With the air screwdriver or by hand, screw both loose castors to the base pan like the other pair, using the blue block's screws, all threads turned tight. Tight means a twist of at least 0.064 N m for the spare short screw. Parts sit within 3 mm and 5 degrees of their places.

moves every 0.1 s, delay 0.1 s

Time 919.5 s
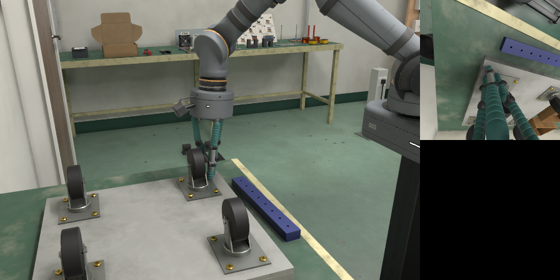C521 R492596449493599490599506490020e543489438

R499501501500491500480
R500501500500500501500
hold
R500500500500502500500
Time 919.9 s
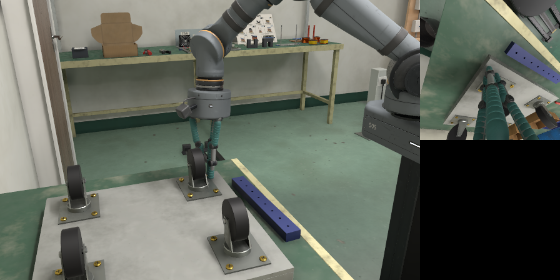C521 R492596449494599489600507506015e541489439

hold
R500500500500502500500
R500500500500505500500
R501500499500521500500
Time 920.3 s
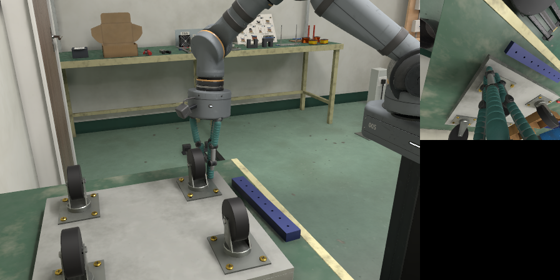C521 R492596449494599489600506503014e541489439

R502500498500538500500
R502500497500545500500e514499489
R502500497500546499500
R501500497500547499500
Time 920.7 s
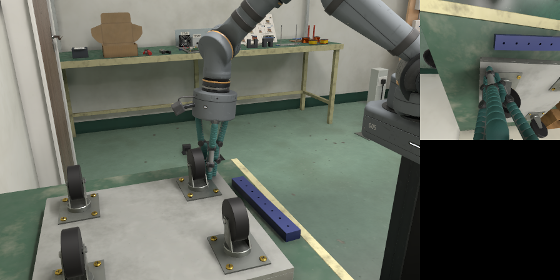C521 R493596448489599494586507450014e546489436

R501500497500544500500
R500500498500528500500
R500500500500507500510
R500500502499484500505
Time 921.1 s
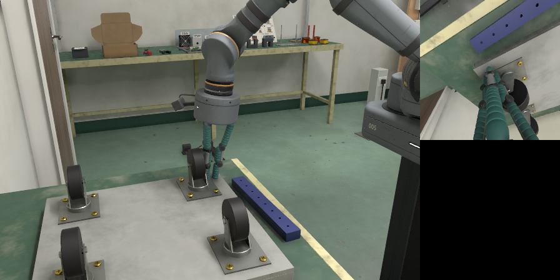C521 R493596447487599500552507415015e548488432

R501500503499467500500
R499500504500456500500
R497500504500450500500
R496500503500448500500
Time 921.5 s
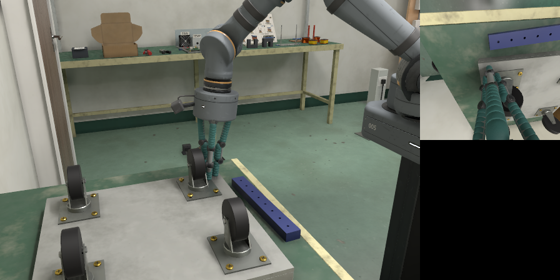C521 R493596448489599494588507452020e546488435

R497500502499451500500e488507510
R498500501499470500500
R500501500500490500480
R500501499500500500500
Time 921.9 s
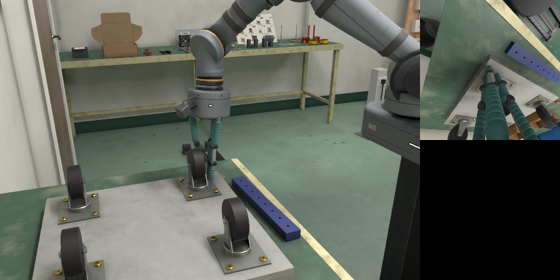C521 R492596449495599489600506506020e542490439

hold
R500500500500502500500
hold
R500500500500502500500
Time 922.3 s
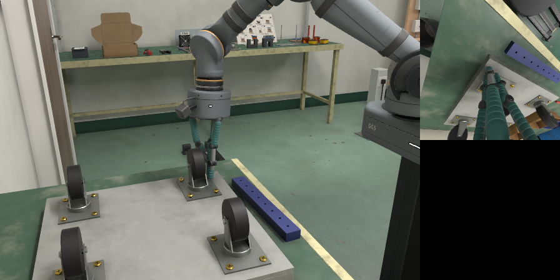C521 R492596449494599489600506505015e542490439

R500500500500505500500
R501500499500521500500
R503500498500538500500
R503500498500545500500
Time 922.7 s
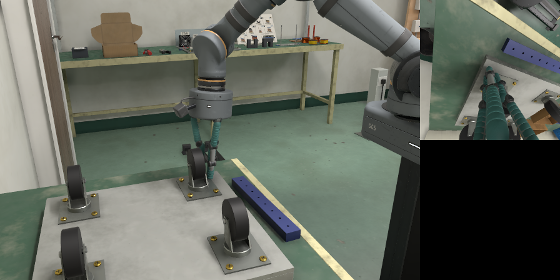C521 R492596449492599490598506482014e543490438

R502500497500547500500
R502500497500547499500
R501500497500544499500
R500500498500528499500
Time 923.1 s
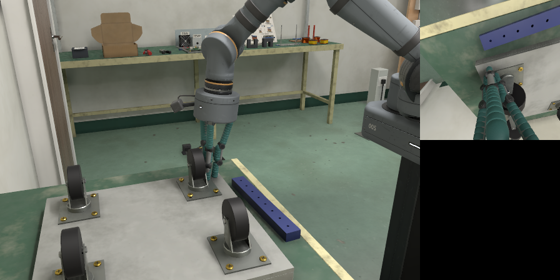C521 R493596447487599498564507424014e547488434

R500500500499510500510
R500500500499502500505
R500500500500500500500
hold
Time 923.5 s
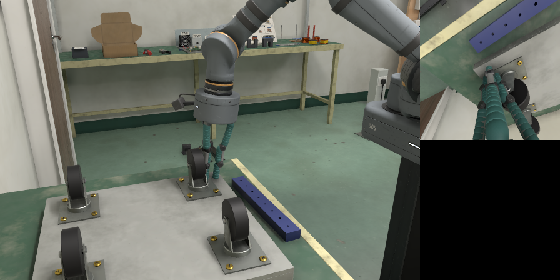C521 R493596447487599500551506414020e548488432

hold
hold
R500500502500480500500
R500500503500459499500
R499500505500452499500e493503511
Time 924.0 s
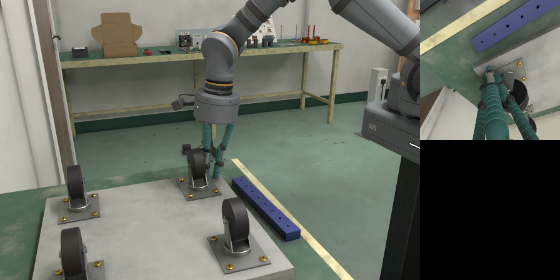C521 R493596447488599499561507421020e547488433

R497500504499452500500e492506511
R497500502499452500500
R497501502500455500500
R498501502500473500500
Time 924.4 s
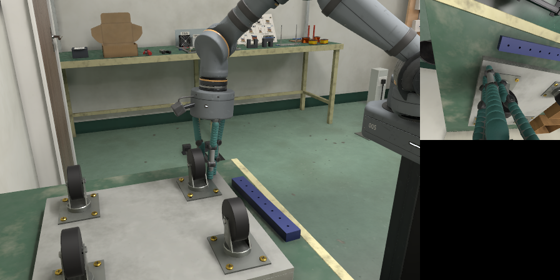C521 R493596449493599491598506482020e543489438

R499500500500491501480
R500500499500500501500
hold
R500500500500502500500
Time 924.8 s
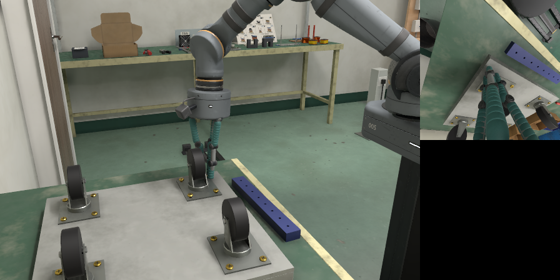C521 R492596449495599490600506505016e542490439

hold
R500500500500502500500
R500500500500505500500
R501500499500520500500
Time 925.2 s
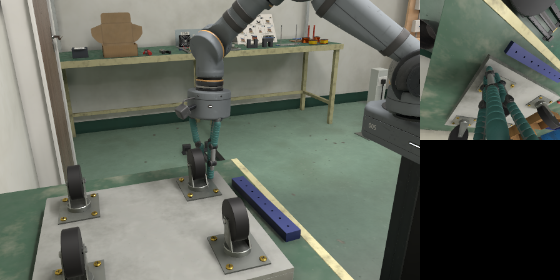C521 R492596449495599490600506503014e542490439

R502500498500537500500
R503500498500545500500
R502500497500546500500
R501500497500547500500
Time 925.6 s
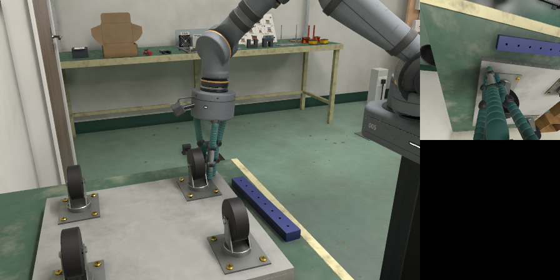C521 R493596448490599494591506458014e545489436

R501500497500544500500
R500500498499527500500
R500500500499507500510
R500500502499485499505
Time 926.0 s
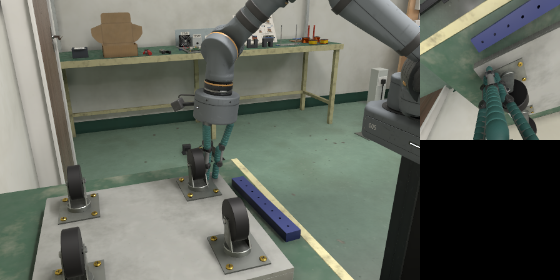C521 R493596447488599500553507415014e548488432

R500500503500466499500
R499500504500455500500
R498500503499451500500e492504511
R497500503499449500500
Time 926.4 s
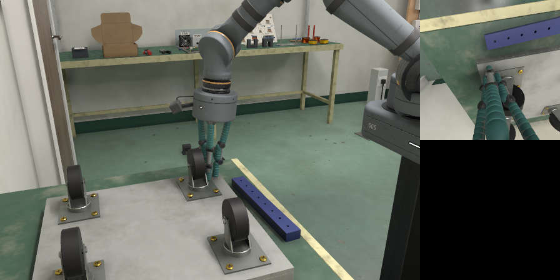C521 R493596448489599496578506437020e545488435

R496500502499452501500
R498501501500471501500
R499501500500491500480
hold
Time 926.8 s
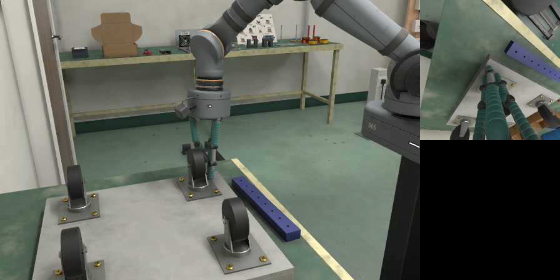C521 R492596449494599490600506505019e542489439

R500500500500501500500
R500500500500502500500
hold
R500500500500502500500
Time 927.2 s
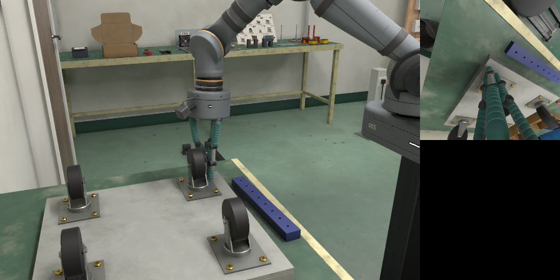C521 R492596449495599490600506504015e541490439

R500500500500505500500
R501500499500521500500
R502500499500537500500
R503500498500545500500
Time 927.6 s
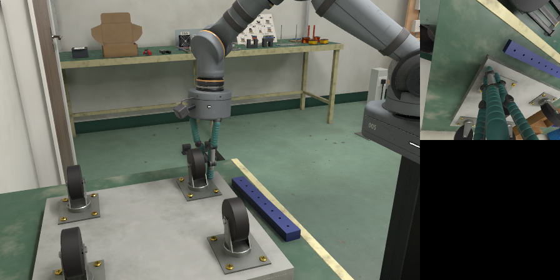C521 R492596449493599490599506490014e542489438

R502500497500546500500
R502500497500546500500
R501500497500543499500e507502489
R500500498500528499500
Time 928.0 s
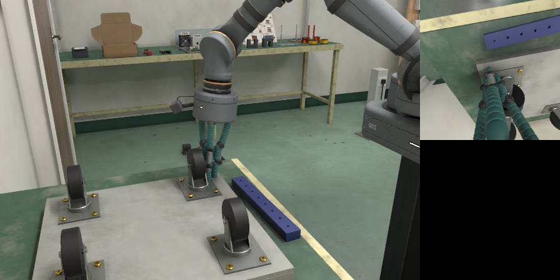C521 R493596448488599497571507430014e547488434

R500500500500510500510
R500500500500502500505
hold
hold
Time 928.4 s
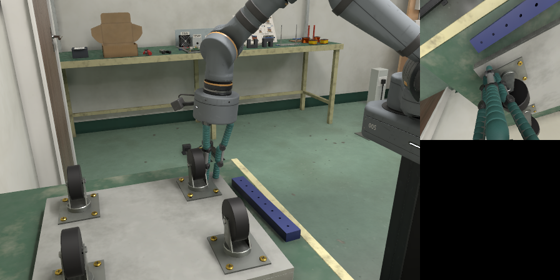C521 R493596447488599500551506414020e548489432

hold
hold
R500500502499480500500
R500500503499460500500
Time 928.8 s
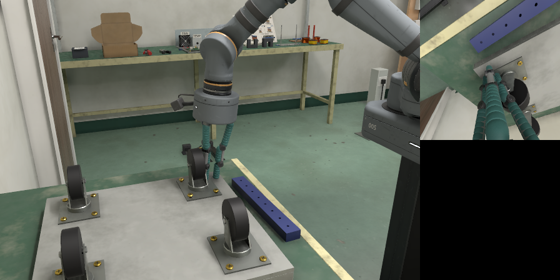C521 R493596447489599500555506417020e548489432

R499500505500452500500
R498500504500452500500
R497500502499452500500
R496500502499456500500
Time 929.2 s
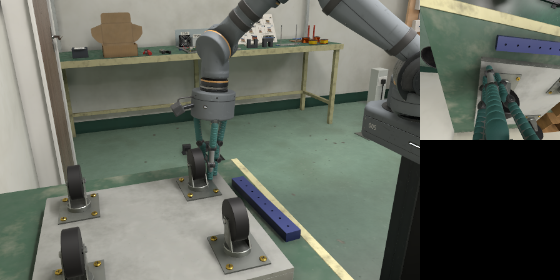C521 R493596449492599492596506472020e544489437

R498501502500473500500
R499501500500491500480
R500501500500500501500
R500500500
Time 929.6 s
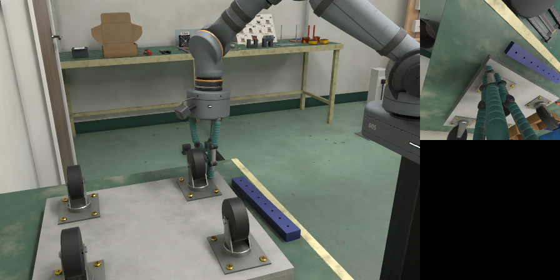C521 R492596449495599490600505505016e541489439

R500500500500502500500
hold
R500500500500502500500
R500500500500505500500
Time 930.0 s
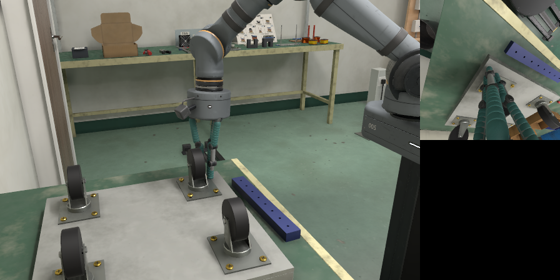C521 R492596449495599490600506503015e541489439

R501500500500520500500
R502500499500537500500
R503500498500545500500e511500491
R502500497500546500500
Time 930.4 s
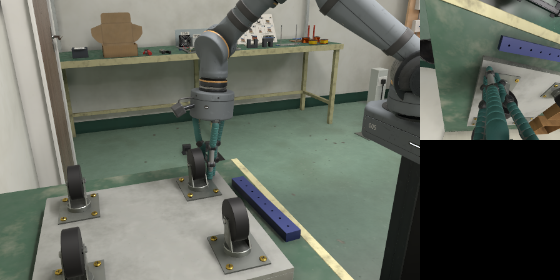C521 R493596448491599493594506466014e543489437

R502500497500546499500
R501500497500543499500
R501500498500527500500
R500500500500507500510
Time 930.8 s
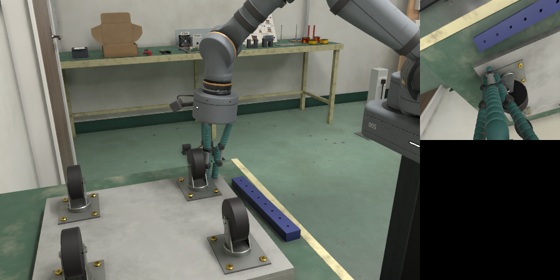C521 R493596447489599500555506417014e547488433

R501500502500485500505
R501500503500467500500
R499500503500456500500
R497500504500451500500e492504510
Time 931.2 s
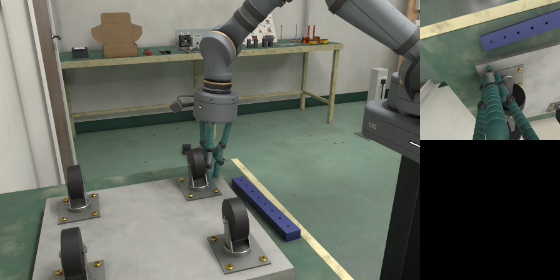C521 R494596448489599496578506437020e546488434

R496500503499449500500
R496500502499453500500
R497500501500471500500
R500501500500491501480
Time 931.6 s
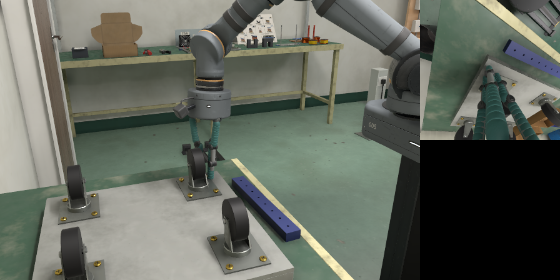C521 R492596449495599490600505502020e542490438

hold
R501501500500501500500
R500500500500502499500
hold
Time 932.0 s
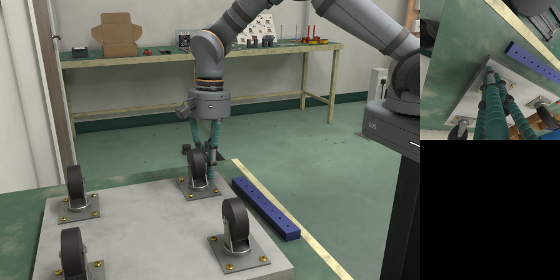C521 R492596449495599490600506504015e541490439

R500500500500502500500
R500500500500505500500
R501500499500520500500
R502500498500537500500
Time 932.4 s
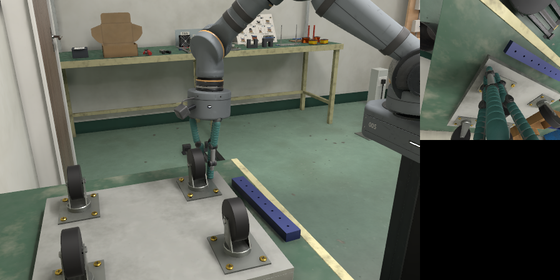C521 R492596449494599491600506497014e542490439

R502500497500545500500
R502500497500546500500
R501500497500546500500
R501500497500543500500
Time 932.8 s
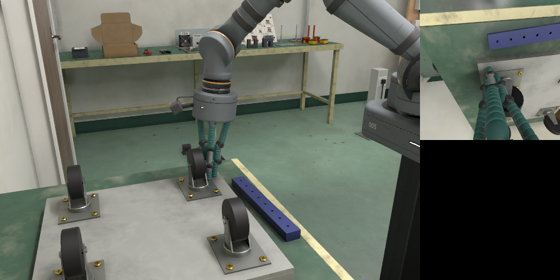C521 R493596448489599497577506436014e546488435

R500500498500527500500
R500500500499510500510
R500500500499502500505
hold
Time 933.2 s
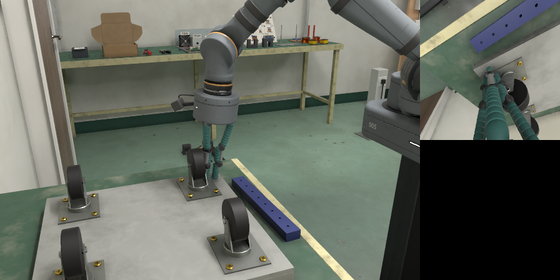C521 R493596447488599500552506415016e547488432

hold
hold
hold
R500500502500480500500e500503504
R500500504500460500500
